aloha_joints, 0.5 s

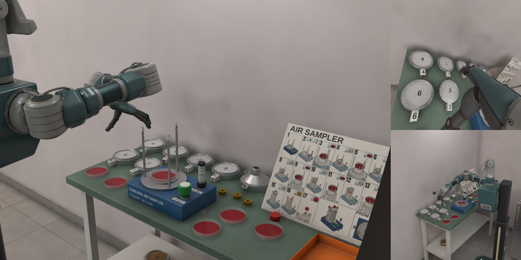R joints 97 13 -105 92 -116 95 -60, 573 18 164, 0 -1 -100, 76 -65 1, 96, tips 15 -31 111, 21 124 112, 4 125 113, -13 125 109, -29 121 89. Torso joints 657. Base. Camera -645 -1106 772, 78 52 -35, 55 -83 -1
[1.694, 0.226, -1.835, 1.611, -2.027, 1.665, -1.039, 1.00, 0.015, -0.031, 0.111, 0.021, 0.124, 0.112, 0.004, 0.125, 0.113, -0.013, 0.125, 0.109, -0.029, 0.121, 0.089, 0.657, 0.000, 0.000, 0.000]

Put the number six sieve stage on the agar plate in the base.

[1.526, 0.001, -1.881, 1.281, -2.117, 1.573, -1.036, 1.00, 0.015, -0.032, 0.112, 0.021, 0.124, 0.112, 0.004, 0.125, 0.113, -0.012, 0.125, 0.110, -0.029, 0.121, 0.089, 0.653, 0.000, 0.000, 0.000]
